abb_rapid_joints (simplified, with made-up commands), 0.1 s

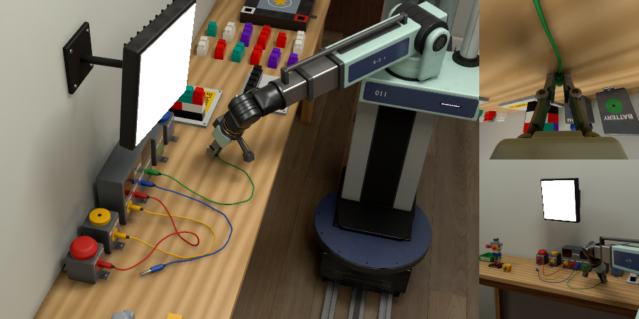R joints 44 82 78 59 -28 -76 82, 417 -506 801, -24 -41 -88, 86 -51 1, 13. Torso joints 598. Base. Camera 1978 -109 2120, -75 -15 -64, -24 97 4
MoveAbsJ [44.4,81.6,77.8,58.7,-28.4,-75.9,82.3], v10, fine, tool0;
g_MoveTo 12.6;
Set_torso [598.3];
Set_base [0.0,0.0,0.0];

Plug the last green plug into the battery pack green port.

MoveAbsJ [44.6,84.5,79.1,60.1,-27.9,-77.4,78.8], v150, fine, tool0;
g_MoveTo 0.0;
